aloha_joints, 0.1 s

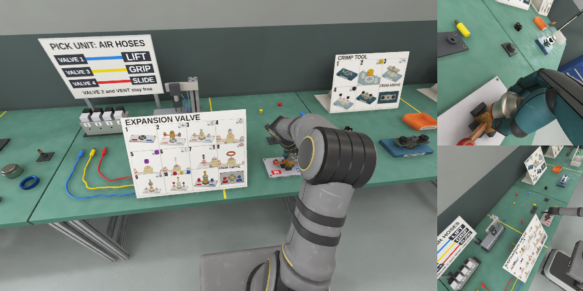R joints 23 25 11 104 -54 47 102, 486 -195 68, 1 1 -100, 20 -98 -1, 29, tips 12 18 104, 18 58 105, 3 59 105. Torso joints 503. Base. Camera 19 150 655, 69 -8 -72, -11 -99 0
[0.410, 0.440, 0.195, 1.822, -0.950, 0.824, 1.777, 0.36, 0.012, 0.018, 0.104, 0.018, 0.058, 0.105, 0.003, 0.059, 0.105, 0.503, 0.000, 0.000, 0.000]

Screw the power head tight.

[0.294, 0.673, 0.127, 1.447, -0.725, 1.324, 2.155, 0.17, 0.014, 0.035, 0.100, 0.017, 0.048, 0.102, 0.003, 0.053, 0.104, 0.503, 0.000, 0.000, 0.000]
